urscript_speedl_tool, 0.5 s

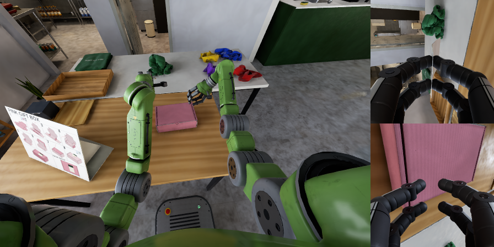R 39 534 567, -62 78 -6, -77 -62 -18, 16, tips 18 -16 147, 18 16 147, -18 16 147, -18 -16 147. L -185 362 529, -17 38 91, 7 93 -37, 0, tips 19 5 146, 18 -5 146, -18 -6 145, -18 4 145. Base. Camera 1475, 0 81 59, 100 0 0

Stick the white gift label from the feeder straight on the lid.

speedl(in_tool([0.000, 0.002, 0.001, 0.00, 0.00, 0.00]), a=5) # right
rq_move(223) # right
set_thumb([0.000, 0.000, 0.000]) # right
set_index([0.000, 0.000, 0.000]) # right
set_middle([0.000, 0.000, 0.000]) # right
set_ring([0.000, 0.000, 0.000]) # right
speedl(in_tool([-0.003, 0.000, 0.000, 0.00, 0.00, 0.00]), a=5) # left
rq_move(255) # left
set_thumb([0.000, 0.000, 0.000]) # left
set_index([0.000, 0.000, 0.000]) # left
set_middle([0.000, 0.000, 0.000]) # left
set_ring([0.000, 0.000, 0.000]) # left
set_base([0.000, -0.026, -0.004])
